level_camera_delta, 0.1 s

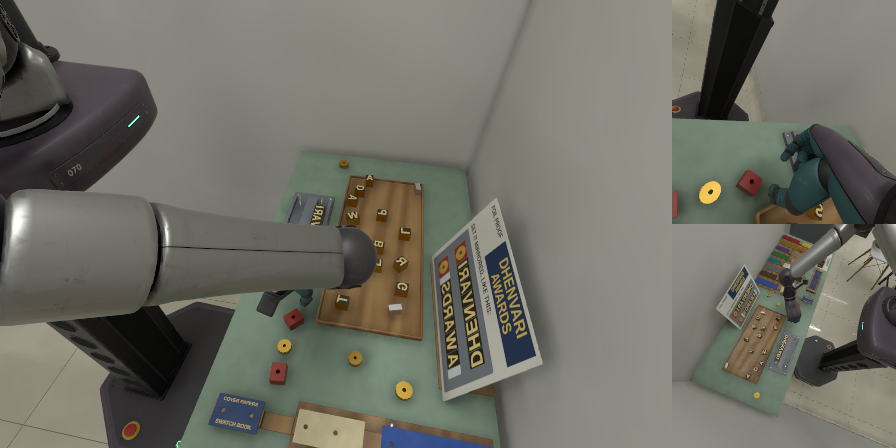R -68 546 339, 0 100 1, -64 -1 77, 21, tips 15 21 124, 15 72 126, 6 43 74, -10 40 66, -21 39 59. Base. Camera 610, 1 73 68, 100 -1 0

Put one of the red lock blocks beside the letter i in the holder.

R496516471499509499501t500500500i500500500m500500500r500500500l500500500 B500500500
